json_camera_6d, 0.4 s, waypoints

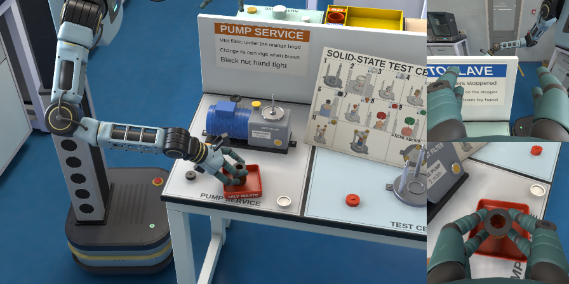R 71 83 1690, 77 36 53, 20 65 -74, 25, tips 19 -20 130, 19 21 131, -19 22 131, -19 -22 131. L 28 -456 1937, -24 73 -64, -97 -13 22, 112, tips 19 66 131, 19 -66 131, -19 -66 131, -19 66 131. Base. Camera 2050, -5 -74 -67
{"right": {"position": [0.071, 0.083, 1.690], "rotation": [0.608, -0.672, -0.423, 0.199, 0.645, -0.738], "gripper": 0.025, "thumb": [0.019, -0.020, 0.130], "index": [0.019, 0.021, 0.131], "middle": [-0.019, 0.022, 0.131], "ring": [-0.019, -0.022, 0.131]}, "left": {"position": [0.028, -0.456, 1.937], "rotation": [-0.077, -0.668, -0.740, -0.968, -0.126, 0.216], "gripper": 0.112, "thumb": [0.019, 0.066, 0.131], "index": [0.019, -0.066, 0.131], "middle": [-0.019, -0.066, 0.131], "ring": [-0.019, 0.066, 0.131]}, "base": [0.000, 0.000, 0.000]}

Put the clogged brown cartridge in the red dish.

{"right": {"position": [0.071, 0.093, 1.698], "rotation": [0.610, -0.671, -0.422, 0.197, 0.644, -0.739], "gripper": 0.028, "thumb": [0.019, -0.023, 0.130], "index": [0.019, 0.023, 0.131], "middle": [-0.019, 0.025, 0.131], "ring": [-0.019, -0.024, 0.131]}, "left": {"position": [0.028, -0.456, 1.937], "rotation": [-0.078, -0.669, -0.739, -0.968, -0.126, 0.216], "gripper": 0.112, "thumb": [0.019, 0.066, 0.131], "index": [0.019, -0.066, 0.131], "middle": [-0.019, -0.066, 0.131], "ring": [-0.019, 0.066, 0.131]}, "base": [0.000, 0.000, 0.000]}
